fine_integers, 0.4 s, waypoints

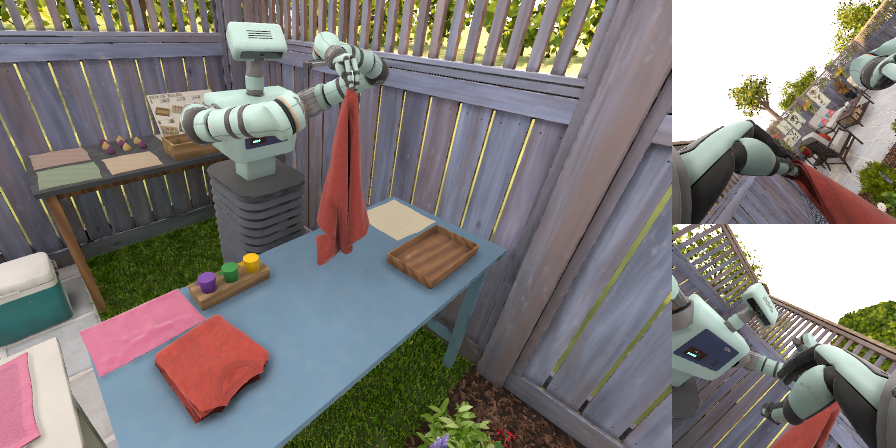R 463 -146 544, -51 50 -70, -50 49 71, 36, tips 13 15 105, 17 63 105, 4 63 105. L 507 17 617, 62 -16 -77, -74 20 -64, 0, tips 13 -34 106, 18 -43 106, 4 -41 106. Base. Camera 1176 -657 775, -61 59 -53, 67 74 4
46256,-14616,54432,10209,-24492,-10236,3559,1284,1500,10465,1744,6293,10504,366,6346,10546,50668,1699,61734,-15974,20721,-7497,0,1312,-3418,10592,1812,-4334,10589,399,-4110,10636,0,0,0

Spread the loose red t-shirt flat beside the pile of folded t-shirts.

45381,-14092,54432,11331,-23642,-11869,3549,1314,1520,10484,1746,6383,10501,369,6352,10542,50668,1699,61734,-15981,20796,-7534,82,1672,-6877,8925,1547,-2260,9559,415,-3016,9984,10,89,0
